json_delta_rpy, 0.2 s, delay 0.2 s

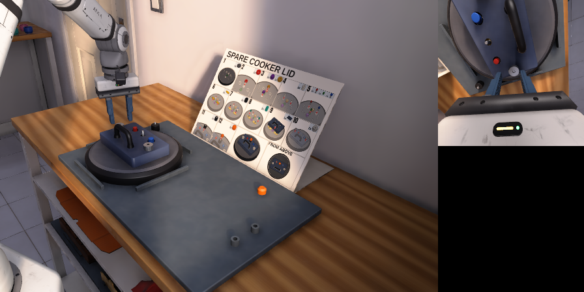R 622 152 112, 0 0 -100, -80 59 0, 40. Base. Camera -113 -517 557, 79 38 -48, 45 -89 3

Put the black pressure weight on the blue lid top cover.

{"arm": {"position": {"x": 48.1, "y": -4.0, "z": -10.8}, "rotation": {"roll": 0.5, "pitch": 0.0, "yaw": 1.3}}}
